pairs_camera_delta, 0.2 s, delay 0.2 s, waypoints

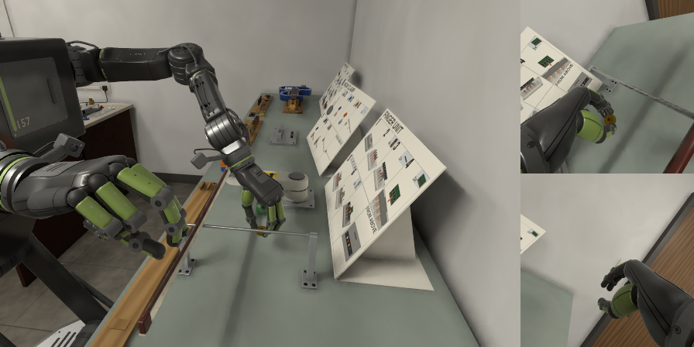R -99 68 328, 69 71 13, 67 -57 -46, 20, tips 15 29 124, 23 64 125, 7 65 125, -10 40 66, -22 39 59. L 1 118 698, -1 91 42, -85 -23 47, 17, tips 15 -32 124, 23 -63 125, 6 -64 125, -10 -40 61, -21 -40 55. Base. Camera 470, 1 -91 -42

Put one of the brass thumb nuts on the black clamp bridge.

R: position x=+0 y=+0 z=+0 rotation rx=+0.2 ry=-0.4 rz=+0.6 thumb thumb_x=+0 thumb_y=+0 thumb_z=+0 index index_x=+0 index_y=-1 index_z=+0 middle middle_x=+0 middle_y=+0 middle_z=+0 ring ring_x=+0 ring_y=+0 ring_z=-1 little little_x=+0 little_y=+0 little_z=+0 | L: position x=-27 y=-71 z=+27 rotation rx=+0.5 ry=-26.4 rz=-12.0 grip=-15 thumb thumb_x=+1 thumb_y=-16 thumb_z=-5 index index_x=-1 index_y=+7 index_z=-2 middle middle_x=+0 middle_y=+9 middle_z=-3 ring ring_x=+0 ring_y=-1 ring_z=-4 little little_x=+0 little_y=-1 little_z=-3 | base forward=+0 left=-1 turn_left=+0.0
